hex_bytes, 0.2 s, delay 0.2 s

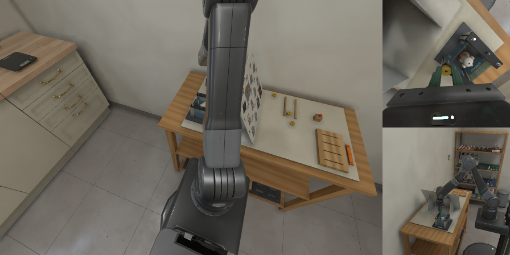R 129 605 619, 0 100 0, -93 0 -38, 24. Base. Camera 728, 0 82 57, 100 0 0

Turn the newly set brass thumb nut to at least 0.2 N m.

8037FD8008018003B1A55800800800
